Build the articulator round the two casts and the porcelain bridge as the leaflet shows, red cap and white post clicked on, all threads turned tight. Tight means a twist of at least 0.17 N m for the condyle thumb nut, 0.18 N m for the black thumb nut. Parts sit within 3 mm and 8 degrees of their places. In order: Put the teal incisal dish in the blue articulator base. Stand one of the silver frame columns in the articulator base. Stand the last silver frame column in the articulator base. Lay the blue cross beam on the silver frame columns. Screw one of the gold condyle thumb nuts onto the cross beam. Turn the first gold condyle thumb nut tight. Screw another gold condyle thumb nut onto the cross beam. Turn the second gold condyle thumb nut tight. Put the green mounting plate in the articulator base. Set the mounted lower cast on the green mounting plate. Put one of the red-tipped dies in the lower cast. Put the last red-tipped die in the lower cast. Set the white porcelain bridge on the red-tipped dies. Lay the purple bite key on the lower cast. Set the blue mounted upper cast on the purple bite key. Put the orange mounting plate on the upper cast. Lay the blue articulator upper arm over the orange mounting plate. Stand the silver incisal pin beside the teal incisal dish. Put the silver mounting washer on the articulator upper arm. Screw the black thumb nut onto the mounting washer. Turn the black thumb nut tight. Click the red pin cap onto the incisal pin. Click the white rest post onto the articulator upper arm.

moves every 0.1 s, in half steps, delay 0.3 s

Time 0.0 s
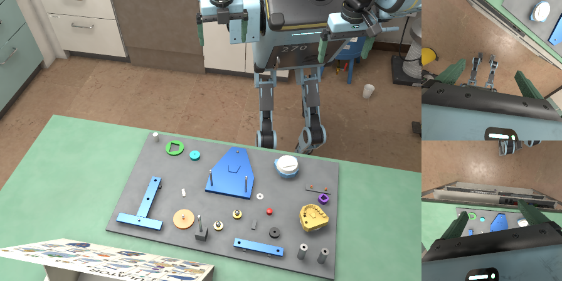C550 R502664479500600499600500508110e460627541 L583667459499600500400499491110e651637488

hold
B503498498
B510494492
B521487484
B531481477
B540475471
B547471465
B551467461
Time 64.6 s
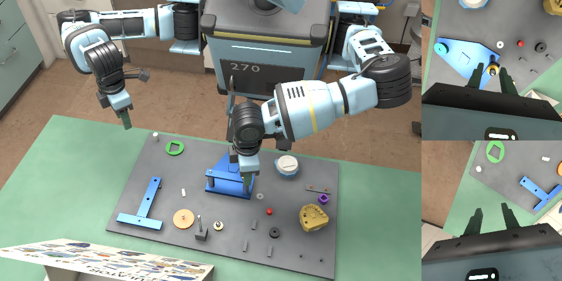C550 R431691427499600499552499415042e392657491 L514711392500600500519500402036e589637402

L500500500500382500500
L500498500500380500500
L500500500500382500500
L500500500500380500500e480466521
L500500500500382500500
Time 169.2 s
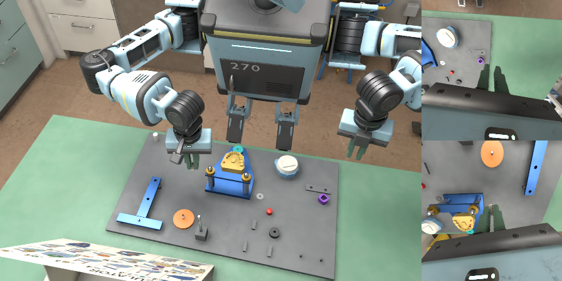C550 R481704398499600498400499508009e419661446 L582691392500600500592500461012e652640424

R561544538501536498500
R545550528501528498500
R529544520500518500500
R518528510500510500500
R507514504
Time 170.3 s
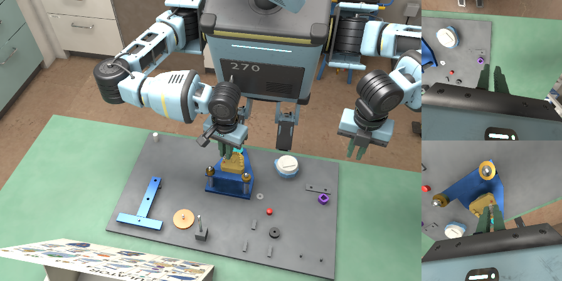C550 R502713411499600499413500549009e430663438 L582691392500600500592500461012e652640424

R498502499
R498506499500502500500
R497510501
R497512501
R500512500
R500510500
R500508500
R500506500
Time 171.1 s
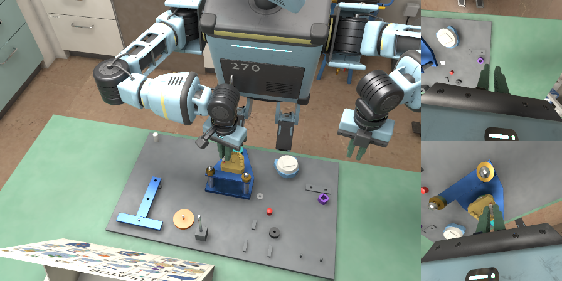C550 R501715411499600499413500550009e429664438 L582691392500600500592500461012e652640424

R500506500
R500506500
hold
hold
hold
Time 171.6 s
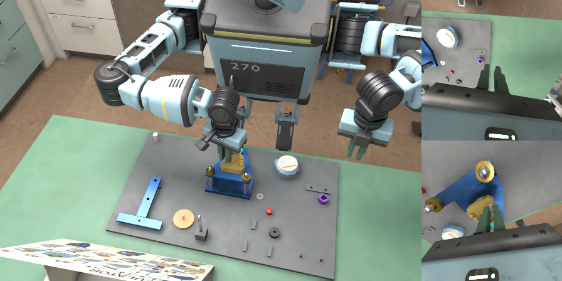C550 R501717411499600499413500550009e429665438 L582691392500600500592500461012e652640424

hold
R500500500500500500505
hold
R501502498
hold
R500498500 L498506499500504500500
R500492500 L493516496500508500500
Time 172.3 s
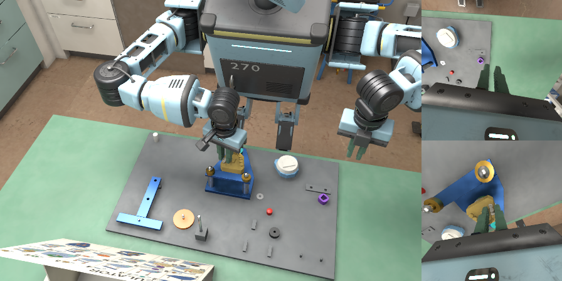C550 R501717411499600499413500550014e429666439 L582691392500600500592500461012e652640424

R493484502 L484534490500516500531
R480476504500498500500 L478554484500526500500
R459470507500492500500 L468572481500534500500
R434468514500486500500 L463582477499540502500e465520465
R413468519500484500500e432480557 L463582477499542502500
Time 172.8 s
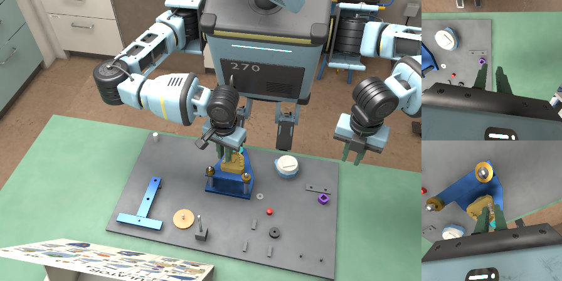C550 R500715412499600499413500550014e429665439 L580696391500600500588500453027e651642422

R402466522500482500500 L465576480497538501500
R399466523500482500500 L472562484498530499500
R399470525502480501500 L482544490500520500500
R397466524500480500500 L490522492499512502500
R397466524500480500500
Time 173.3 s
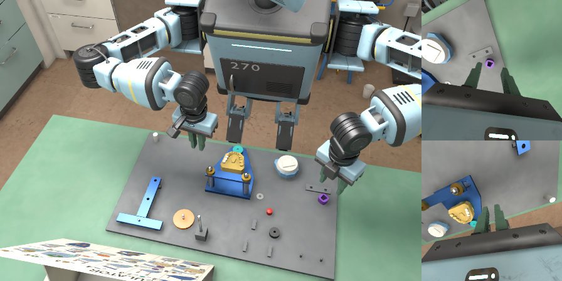C550 R479706416499600498407500537014e414660451 L570717385500600500566500425043e642647413

R397466522499482502500
R397468522501482503500
R402470522502482501500
R406470521502482501500e477492568
R425476517499486502500
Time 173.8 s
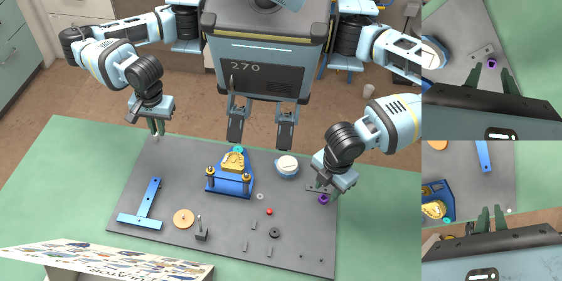C550 R452697423499600498402500520014e398660473 L568722384499600500560500420043e640650411

R447484512499490502500
R473492506
R489496501500498500500
hold
hold
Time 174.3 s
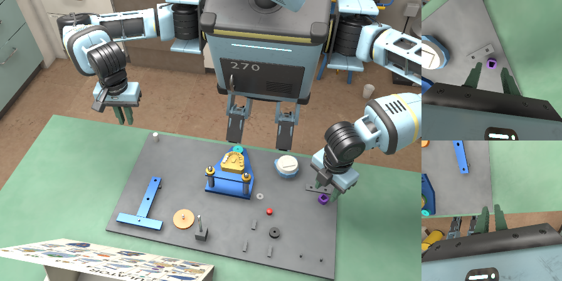C550 R432691427499600499400499507014e393659490 L568722384499600500560500420043e640650411

L500510500501500498500
L500520500
L500530500
L501532498500502500500
L500524500
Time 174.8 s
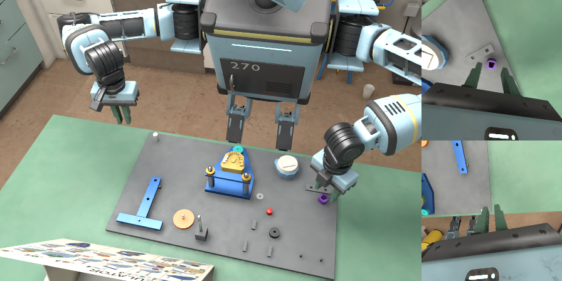C550 R431691427499600498400499507014e392659490 L568723384500600500560500420043e639650411

L500514500
L500506500
hold
hold
L500500500500500500476
